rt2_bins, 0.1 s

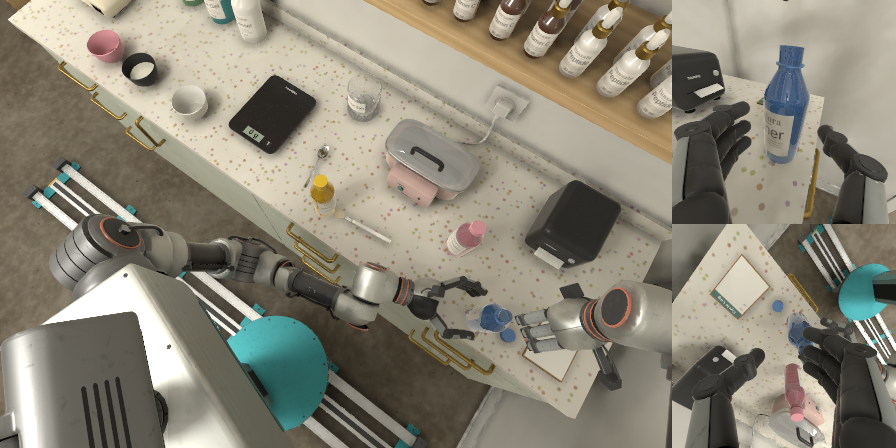R 601 -285 233, 0 -1 -100, -93 36 0, 44, tips 0 -32 145, 23 30 147, 0 30 147, -23 30 146. L 554 -206 87, 58 -80 -17, -81 -59 1, 78, tips 0 49 145, 23 -47 147, 0 -46 147, -23 -47 147. Base. Camera 297 -80 938, 17 25 -95, 79 -62 -2

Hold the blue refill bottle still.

0 128 128 128 128 128 128 166 128 128 128 128 128 128 128 128 128 128 128 128 132 122 127 130 128 128 107 128 125 128 128 130 128 128 130 128 128 130 128 128 128 128
